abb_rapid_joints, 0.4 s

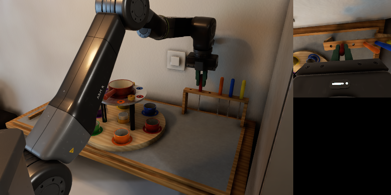R joints 49 51 45 1 75 -9, 469 -566 165, 13 -11 -99, -65 -76 0, 13. Torso joints 462. Base. Camera -337 -146 511, 88 -21 -42, -23 -97 -1
MoveAbsJ [49.2,50.9,44.6,1.5,74.7,-8.9], vmax, fine, tool0;
g_MoveTo 12.6;
Set_torso [462.2];
Set_base [0.0,0.0,0.0];

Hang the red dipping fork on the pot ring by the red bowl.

MoveAbsJ [49.1,49.3,37.8,1.4,83.1,-8.6], vmax, fine, tool0;
g_MoveTo 8.2;
Set_base [0.1,0.1,0.0];
